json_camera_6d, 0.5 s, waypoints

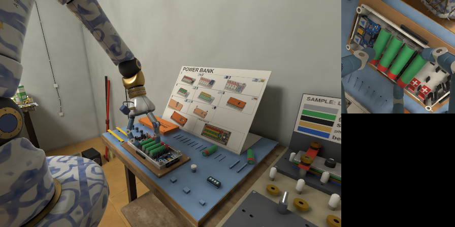R -70 88 563, 26 96 5, -59 12 79, 73, tips 0 -45 146, 38 23 146, -38 23 146. Base. Camera 1184, -1 -94 -33
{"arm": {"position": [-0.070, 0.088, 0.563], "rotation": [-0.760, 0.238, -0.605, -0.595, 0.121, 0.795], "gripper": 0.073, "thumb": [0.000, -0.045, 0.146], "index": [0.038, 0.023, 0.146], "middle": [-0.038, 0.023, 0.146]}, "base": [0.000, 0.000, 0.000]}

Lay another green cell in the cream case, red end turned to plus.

{"arm": {"position": [-0.070, 0.087, 0.563], "rotation": [-0.760, 0.238, -0.605, -0.594, 0.121, 0.795], "gripper": 0.063, "thumb": [0.000, -0.050, 0.146], "index": [0.035, 0.026, 0.147], "middle": [-0.034, 0.026, 0.147]}, "base": [0.000, 0.000, 0.000]}
